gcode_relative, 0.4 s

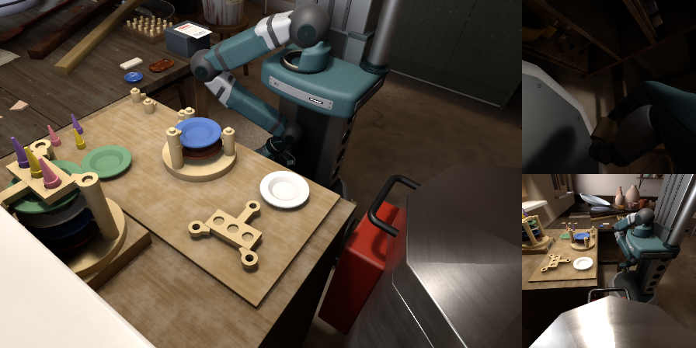R 107 -113 363, -23 -19 -95, 73 -68 -4, 20, tips 15 22 124, 16 68 125, 6 44 64. Camera 912 448 1294, -60 -40 -70, -60 80 5

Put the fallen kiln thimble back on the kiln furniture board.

G91 G1 X0.0 Y0.0 Z36.7 A0.0 B0.0 C0.0 S4.7
